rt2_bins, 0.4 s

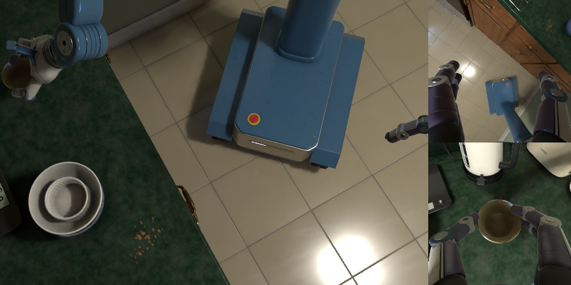R 544 -580 138, 15 -73 -67, -95 -30 11, 59, tips 0 -43 145, 12 25 146, -12 42 147. L 570 212 341, 34 -24 -91, -18 -97 19, 126, tips 0 75 145, 12 -74 147, -12 -74 147. Camera 850 -66 1068, -28 -8 -96, -27 96 0

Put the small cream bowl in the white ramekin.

0 186 174 140 126 128 172 161 128 131 128 128 126 127 128 125 127 128 128 128 128 128 128 0 128 128 128 128 128 128 128 128 128
